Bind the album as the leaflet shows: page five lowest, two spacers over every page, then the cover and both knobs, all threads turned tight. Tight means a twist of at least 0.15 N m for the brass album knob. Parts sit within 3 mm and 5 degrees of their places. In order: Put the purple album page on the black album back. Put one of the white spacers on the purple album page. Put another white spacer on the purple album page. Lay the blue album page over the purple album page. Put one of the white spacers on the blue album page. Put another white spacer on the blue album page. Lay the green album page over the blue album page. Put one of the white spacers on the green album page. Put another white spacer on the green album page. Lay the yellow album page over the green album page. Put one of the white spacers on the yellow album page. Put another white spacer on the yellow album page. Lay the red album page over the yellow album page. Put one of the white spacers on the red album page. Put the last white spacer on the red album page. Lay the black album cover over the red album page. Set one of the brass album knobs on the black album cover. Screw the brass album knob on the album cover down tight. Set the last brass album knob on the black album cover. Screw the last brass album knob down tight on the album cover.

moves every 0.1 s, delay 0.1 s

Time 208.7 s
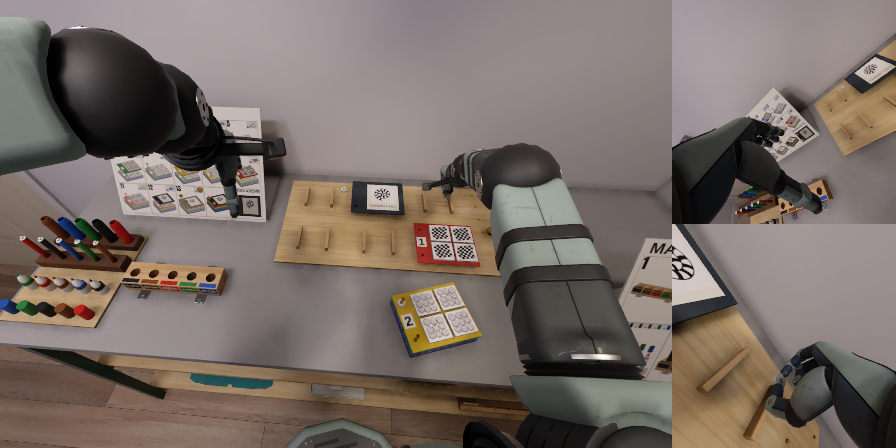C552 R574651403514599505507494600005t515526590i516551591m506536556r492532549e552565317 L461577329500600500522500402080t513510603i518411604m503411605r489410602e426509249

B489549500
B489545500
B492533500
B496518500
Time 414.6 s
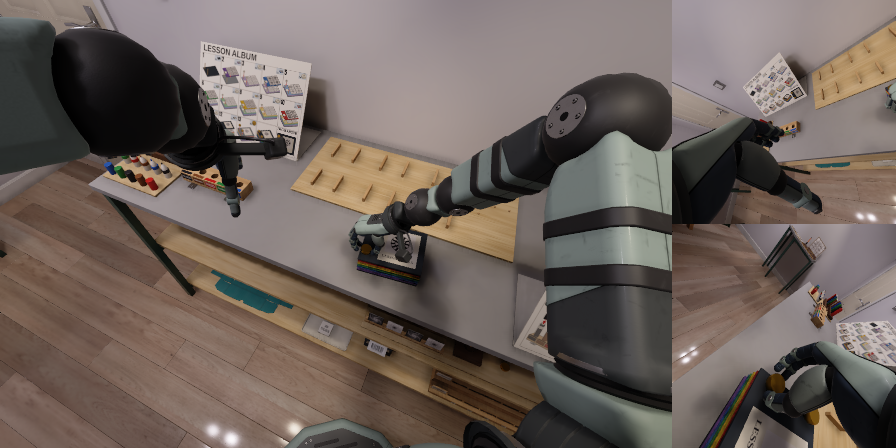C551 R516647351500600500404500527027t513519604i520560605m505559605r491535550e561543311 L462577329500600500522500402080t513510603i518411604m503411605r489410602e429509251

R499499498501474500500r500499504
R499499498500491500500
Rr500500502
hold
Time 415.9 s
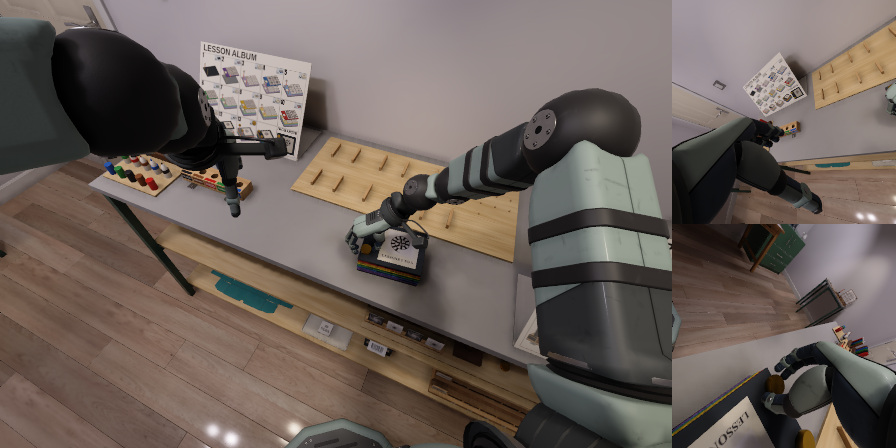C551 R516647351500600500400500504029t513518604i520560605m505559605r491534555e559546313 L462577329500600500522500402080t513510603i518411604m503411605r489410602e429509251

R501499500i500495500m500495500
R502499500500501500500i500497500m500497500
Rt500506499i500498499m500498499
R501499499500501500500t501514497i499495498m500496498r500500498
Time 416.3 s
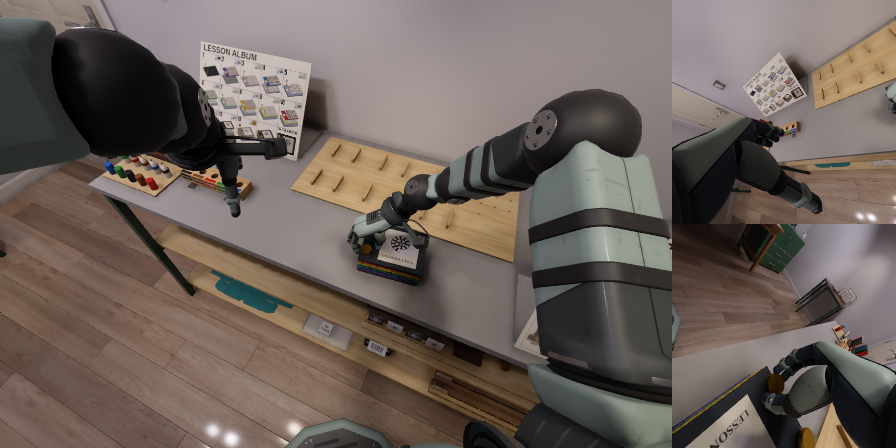C551 R516647351500600500400500505024t512519604i520556605m505556605r491534555e560546312 L462577329500600500522500402080t513510603i518411604m503411605r489410602e429509251

R500499499500503500500t501500500i500499500m500499500r501500500
R499499499500506500500t501500500
R499499499500520500500t501508498i499496499m500497499r500500499
R500499499500538500500t501517496i499493498m500493498r500500497
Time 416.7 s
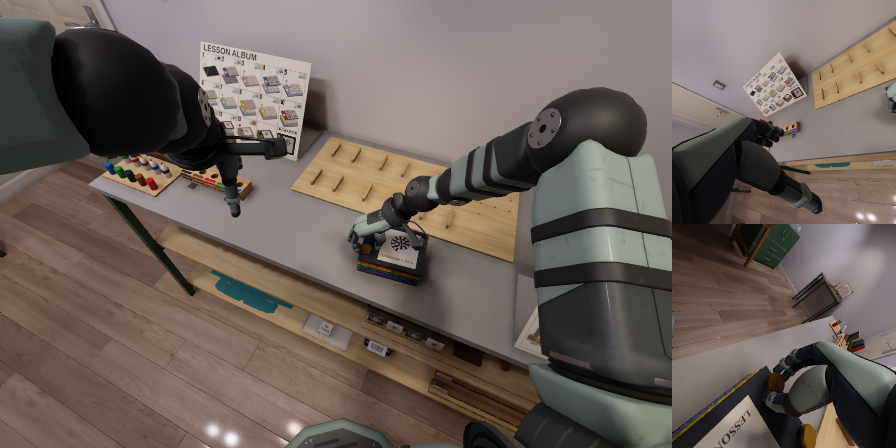C552 R517647351500600500404500528020t512522604i520555605m505554604r492534554e561544311 L462577329500600500522500402080t513510603i518411604m503411605r489410602e429509250

R501499498500548499500t502519495i499492498m500493497
R500499498500550499500i499491497m500492497r500500498
R500499498501548499500t503517495i499490497r500500498
R500499498500546499500t504517495m499491497r500500498
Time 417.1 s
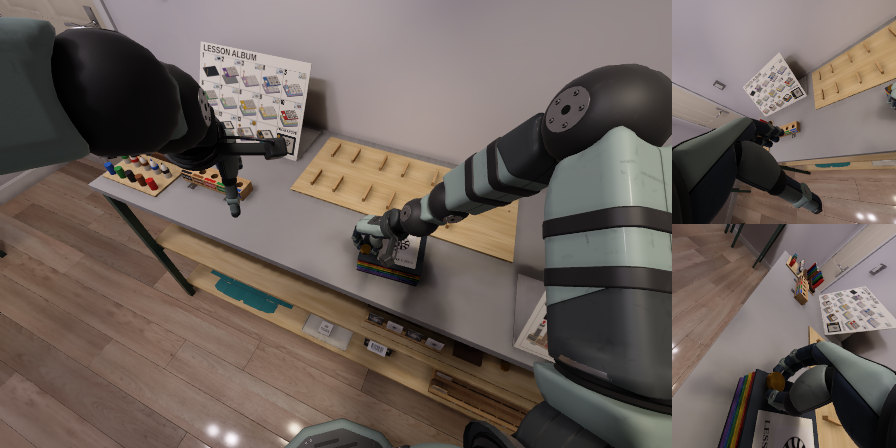C551 R517647351500600500441500581018t511524604i520555605m506554605r492534552e557537309 L462577329500600500522500402080t513510603i518411604m503411605r489410602e429509251

R500500497500546499500r500500498e462496498
R500500497500545499500
R499500498500546499500t504516495m500493497r500500498
R499500498500549498500t504515495
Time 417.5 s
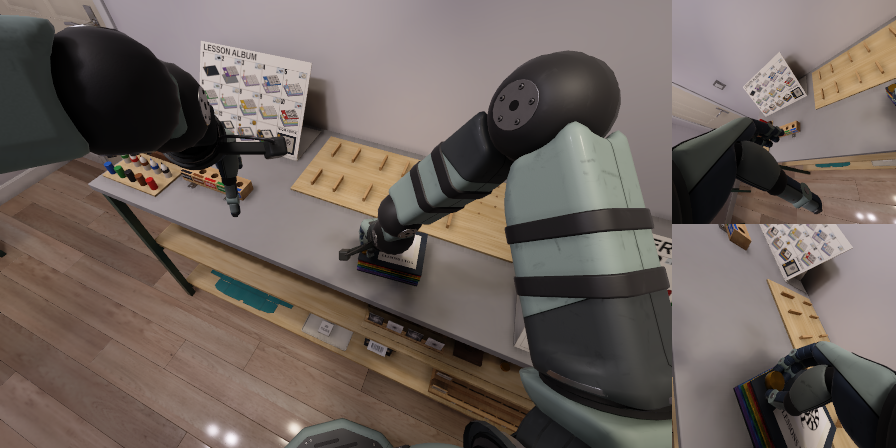C551 R517647351499600500507500600017t511524604i521555605m505552604r492534549e539537307 L462577329500600500522500402080t513510603i518411604m503411605r489410602e430509251

R499499498500550498500t504514496m500495498r500501498
R499499499500551499500i498491498
R499500499501551499500
R499500498500550499500t503513496r499501499
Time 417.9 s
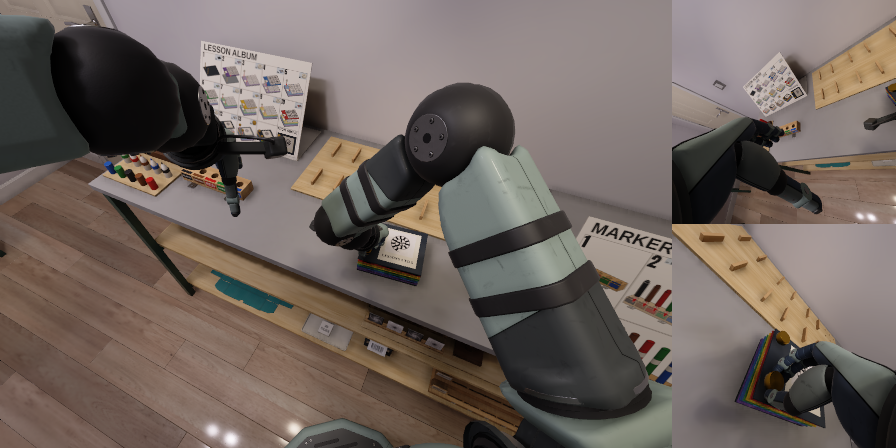C551 R517646351500600500574500567018t512523604i521555605m505552604r492535547e524544307 L462577329500600500522500402080t513510603i518411604m503411605r489410602e430509251

R499499498500549499500i498492498m500496499
R500499498500549499500t503510498i498493498m500497499
R499499498500539500500t503506498i498494498m500499499r500501500
R499500498500519500500
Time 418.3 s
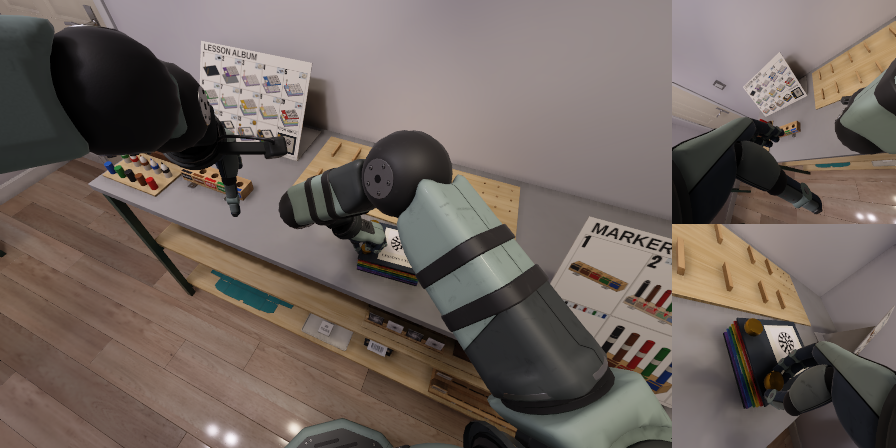C552 R517646350500600500600500504018t513523604i520556606m505553605r491536547e517557308 L462577329500600500522500402080t513510603i518411604m503411605r489410602e430509250

Rt502506499
R501499498t501509498i499493498m500497499
Rt501512497i499492498m500496499
Rt501513497
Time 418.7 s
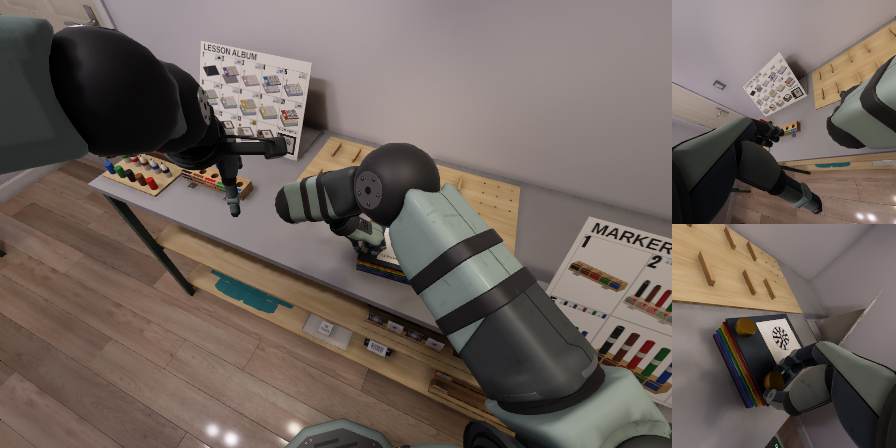C551 R517646350500600500600500500018t513523604i520555605m505552604r491536547e516558308 L462576329500600500522500402080t513510603i518411604m503411605r489410602e430509250

R501499499500499500500t501507499i499495499m500498500
R501499499500496500500t500501500i500499500m500500499
R501499499500486500500t500499500i500501500m500501500
R502500499500469501500t500499500
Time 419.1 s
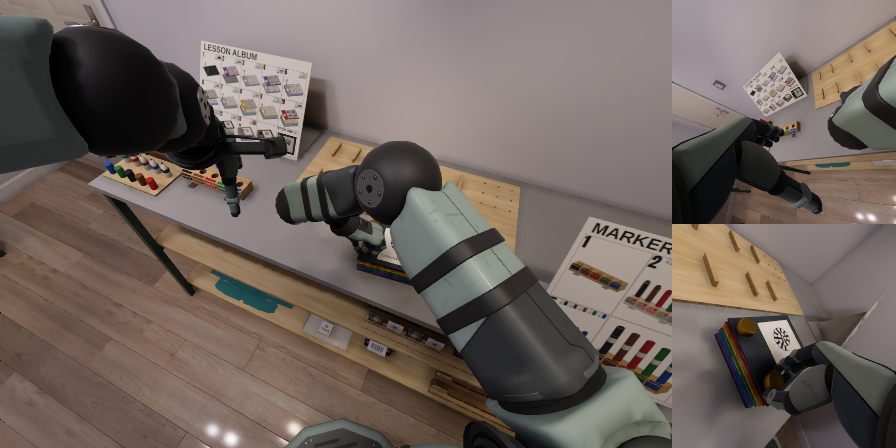C551 R517646350501600500599499517021t513521604i520557606m505553604r491536547e517556308 L462577329500600500522500402080t513510603i518411604m503411605r489410602e430509250

R502499500500457501500t500499500i500501500m500501500
R502499499500452501500t500499500m500502500
R502499499500451501500t500498500i500502500m500503500
R501499500500451501500
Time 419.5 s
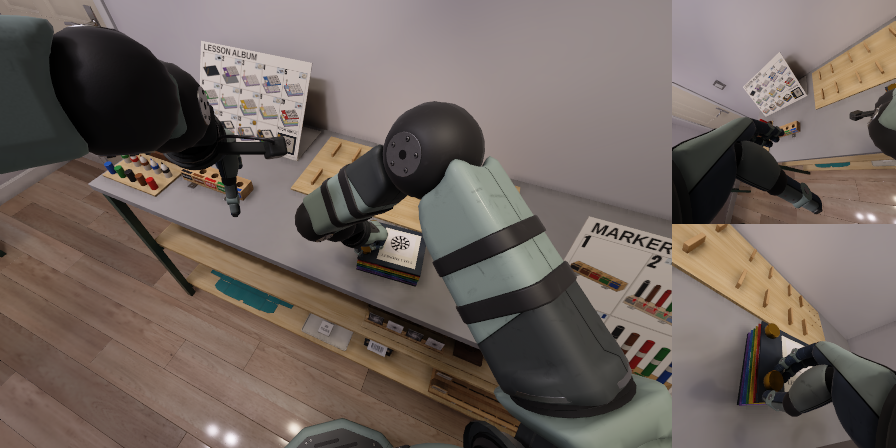C551 R517646350500600500569500573024t513520604i520558606m505555604r491536547e525543307 L462577329500600500522500402080t513510603i518411604m503411605r489410602e430509251

R500500500500451501500t500499500
R500500500500451501500m500502500r500499501
R501499500500452501500m500502500r500499502
R500499500500454501500r500499502e544493504
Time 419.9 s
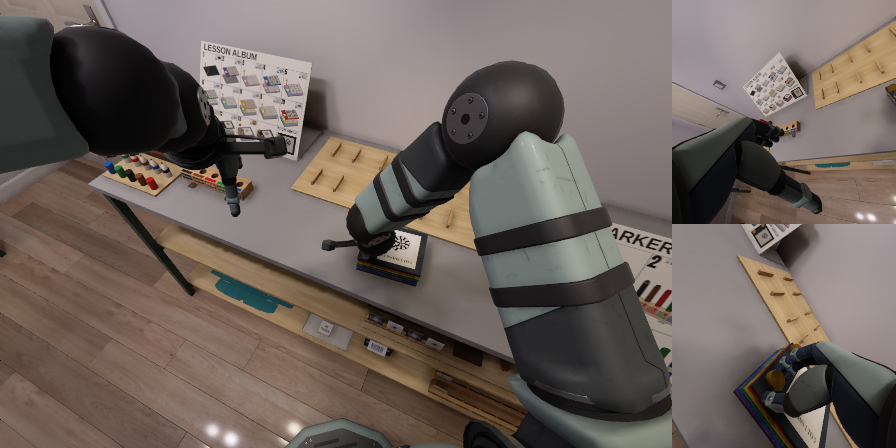C551 R517647351500600500501500600027t513519604i520560606m505558604r491536548e540536307 L462577329500600500522500402080t513510603i518411604m503411605r489410602e430509251

R500499500500455501500
R499499500500454501500
R499499501500453501500
R499499500500451501500
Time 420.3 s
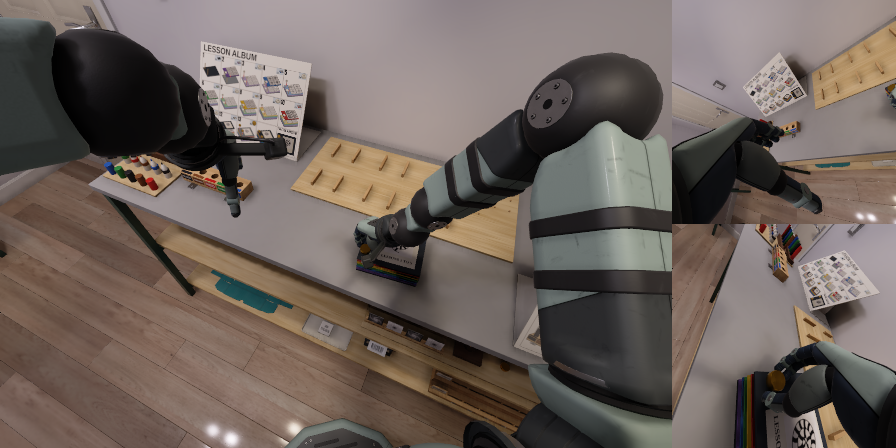C551 R517647351501600500430501571027t513519604i520560606m505558605r491535549e557537309 L462577329500600500522500402080t513510603i518411604m503411605r489410602e429509251

R498499500500450501500
R498499500501450501500r500499502
R499499499500454501500m500501501r500499503
R500499499500472500500r500499504
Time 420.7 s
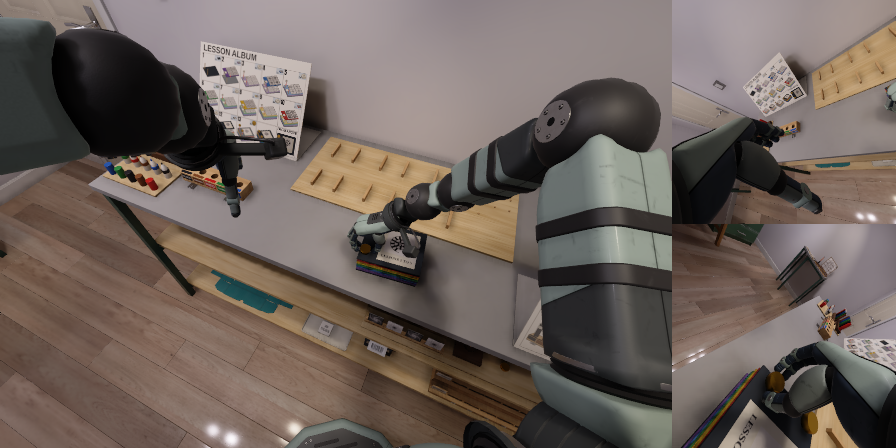C551 R517647351500600500401500514027t513519604i520560606m505559605r491534551e560545312 L462577329500600500522500402080t513510603i518411604m503411605r489410602e429509251

R500500498500491500500r500500504
Rm501501500
Rt499500500
R499499499t499502500i500497500m500498500r500500501
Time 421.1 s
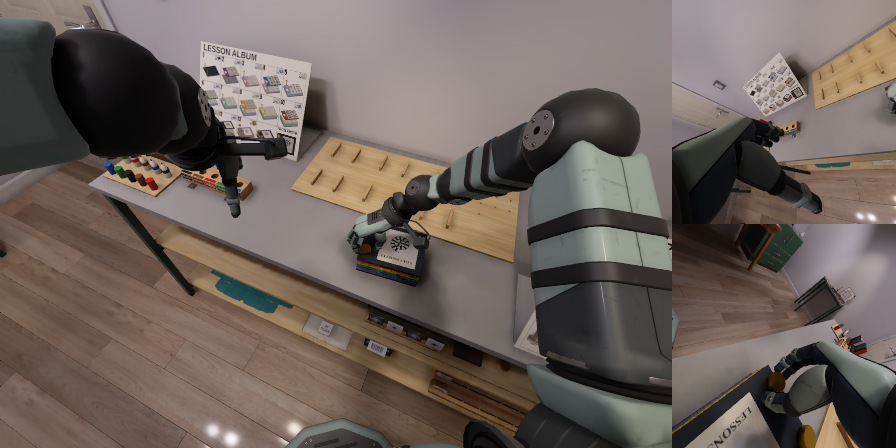C551 R517647351500600500400500506028t513519604i520560606m505560605r491534554e559546313 L462577329500600500522500402080t513510603i518411604m503411605r489410602e429509251

R498499500t500505500i500495500m500495500
R497499500t500505500i500495500m500495500
R498499499500501500500t500505499i500497499m500498499
R499499499500502500500t501513497i499495498m500496498r500500498
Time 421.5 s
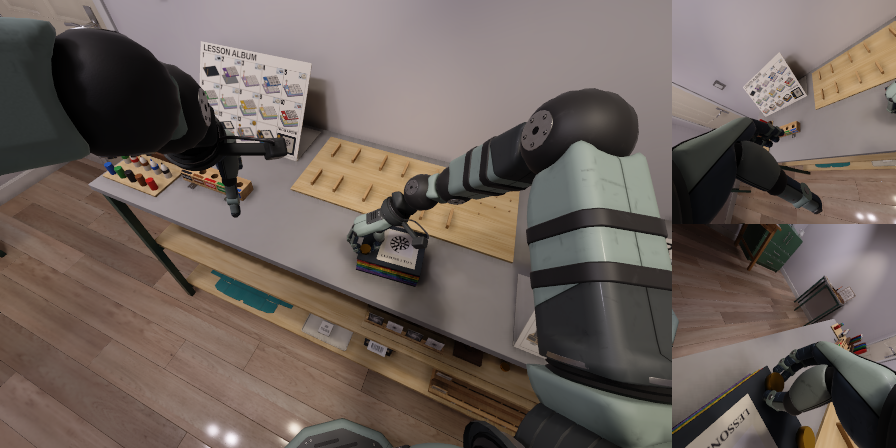C551 R516647351500600500400500507022t512521605i520555606m505555605r491534555e559546312 L462577329500600500522500402080t513510603i518411604m503411605r489410602e429509251

R499499499500503500500t502520493i499492497m500493496
R499498499500507500500r500500498
R499498499500524500500t503519493i499490497m499492497r500500498
R499498498501542499500t503518494r500500498
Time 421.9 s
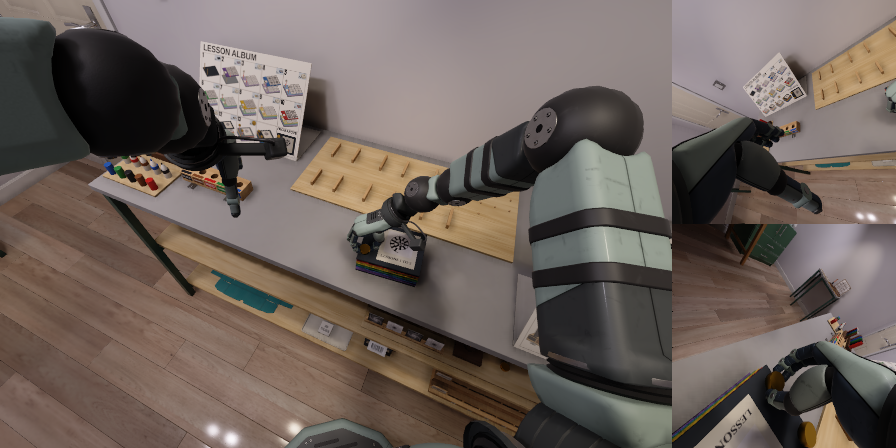C552 R516647351500600499406500534018t512524604i521555605m505554604r491534552e560543311 L462577329500600500522500402080t513510603i518411604m503411605r489410602e429509250

R500498498501549499500r500500498
R501499498500549499500r500500498
R501499498500548499500
R501499498500547499500t504518494i497489497r500501498
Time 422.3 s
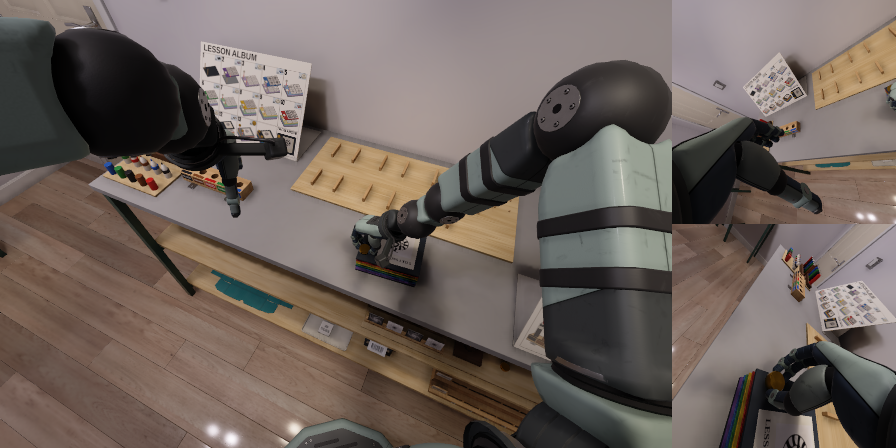C551 R517647351500600500446500584017t511524604i521555605m504554604r491534550e554537308 L462577329500600500522500402080t513510603i518411604m503411605r489410602e429509251

R500499498500546499500
R500499498500546499500
R501499498501547499500t504517495m501494498r500501498
R501499499501549499500
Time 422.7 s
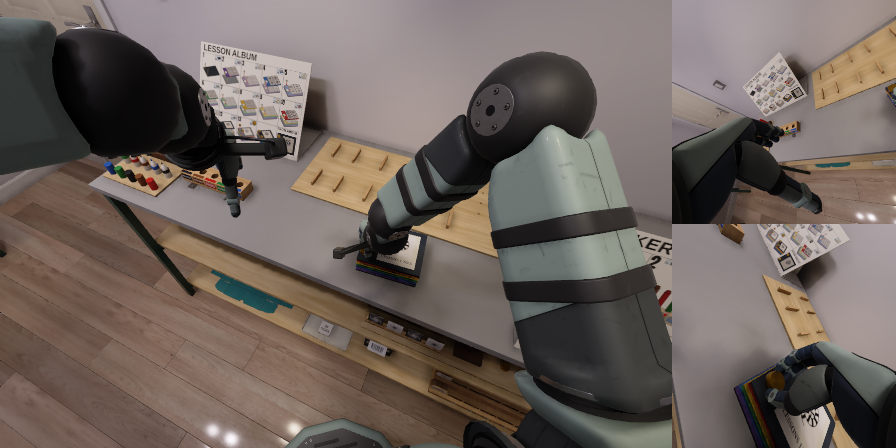C551 R517647351500600500513500599018t513524604i520556605m505553604r491536548e535537306 L462577329500600500522500402080t513510603i518411604m503411605r489410602e430509251

R501499499500550499500
R500499499500551499500
R500499499501551499500t502515495i499490497m500496498
R500499498501550499500t502514496i499492498
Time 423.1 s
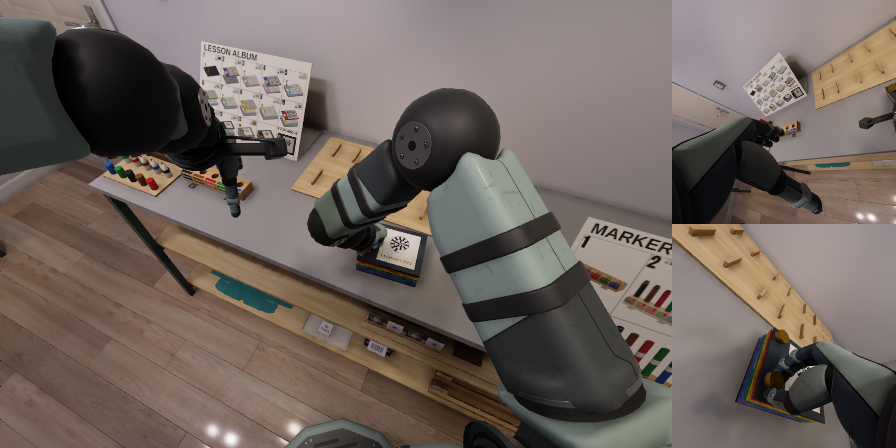C551 R517647351500600500578500562018t513524604i520556605m505554604r491536547e522545306 L462577329500600500522500402080t513510603i518411604m503411605r489410602e430509251

R501499498500549499500t502513497m500497499
R501499499500547500500t502512497
R500499498500534500500
R500499498500515500500
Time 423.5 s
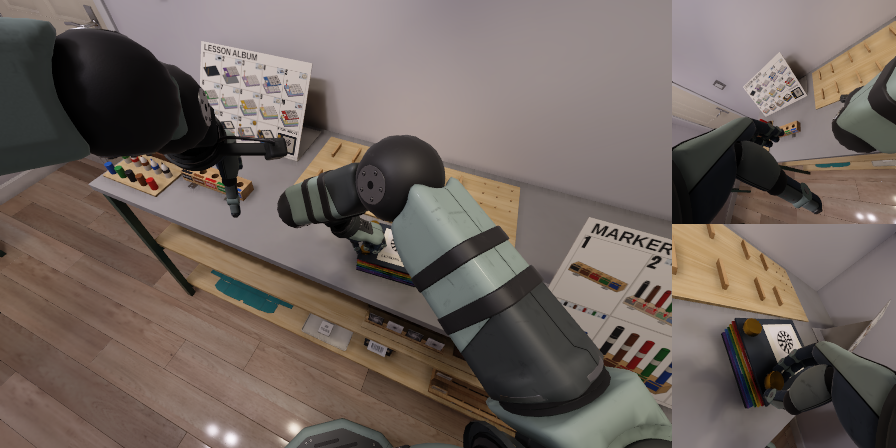C552 R516647350500600500600500501019t513524604i520556606m506554605r491536547e516557307 L462577329500600500522500402080t513510603i518411604m503411605r489410602e430509250

Rt502511497m500497499
Rt502510497i499493498m500498499
Rt501509497
R501499499500497500500t501504499i499497499m500499500
